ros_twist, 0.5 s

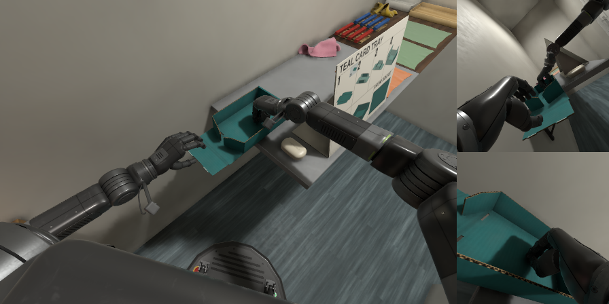R 608 43 816, 17 19 -97, 62 74 25, 0, tips 10 44 119, 21 49 125, 3 52 125, -13 51 122, -27 53 109. L 378 197 864, 61 -41 -67, -56 37 -74, 45, tips 15 -17 124, 21 -77 125, 4 -77 125, -13 -77 121, -27 -79 109. Base. Head 14 52. Camera 96 20 1337, 54 15 -83, 24 -97 -2

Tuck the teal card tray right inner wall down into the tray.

right_twist: {linear: {x: -0.001, y: 0.000, z: 0.000}, angular: {x: 0.00, y: 0.00, z: 0.00}}
right_gripper: {position: 0.000}
right_thumb: {thumb_x: 0.000, thumb_y: 0.000, thumb_z: 0.000}
right_index: {index_x: 0.000, index_y: 0.000, index_z: 0.000}
right_middle: {middle_x: 0.000, middle_y: 0.000, middle_z: 0.000}
right_ring: {ring_x: 0.000, ring_y: 0.000, ring_z: 0.000}
right_little: {little_x: 0.000, little_y: 0.000, little_z: 0.000}
left_twist: {linear: {x: -0.046, y: 0.030, z: -0.057}, angular: {x: -0.09, y: -0.15, z: 0.00}}
left_gripper: {position: 0.047}
left_thumb: {thumb_x: 0.000, thumb_y: 0.003, thumb_z: 0.000}
left_index: {index_x: 0.000, index_y: 0.000, index_z: 0.000}
left_middle: {middle_x: 0.000, middle_y: 0.000, middle_z: 0.000}
left_ring: {ring_x: 0.000, ring_y: 0.000, ring_z: 0.000}
left_little: {little_x: 0.000, little_y: -0.002, little_z: 0.000}
cmd_vel: {linear: {x: 0.000, y: 0.000}, angular: {z: 0.000}}
head: {pan: 0.00, tilt: 0.00}
